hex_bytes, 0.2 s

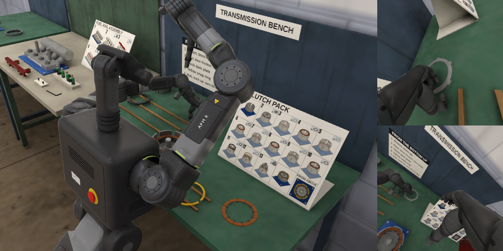R 45 441 1095, 0 100 -1, 72 1 69, 96, tips 15 -12 123, 21 106 124, 4 106 125, -13 107 122, -28 104 102. L 66 864 1357, 0 100 0, -96 0 28, 16, tips 17 -25 107, 17 -69 107, 6 -43 74, -10 -41 66, -21 -39 60. Base. Camera 1713, 1 55 84, 100 -2 0

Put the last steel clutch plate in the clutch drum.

8008008008008008000008008008008008008008008008008008008008008008008007FD82F800800800E5A7FD7BE7FF7FF843808800800800800800800800800800800800800
